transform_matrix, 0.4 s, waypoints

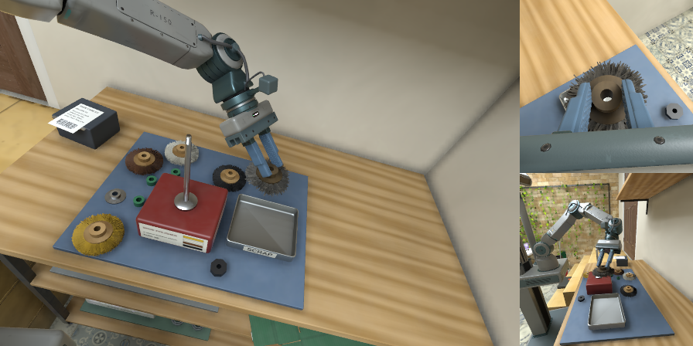R 442 -427 237, -45 -59 -67, -80 60 1, 31. Camera 51 -317 605, 70 -16 -70, -1 -98 22
matrix: -0.399 -0.799 -0.449 0.442 -0.537 0.601 -0.592 -0.427 0.743 0.005 -0.669 0.237; gripper: 0.031

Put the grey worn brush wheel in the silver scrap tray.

matrix: -0.465 -0.721 -0.514 0.446 -0.481 0.693 -0.537 -0.468 0.743 -0.002 -0.669 0.118; gripper: 0.000
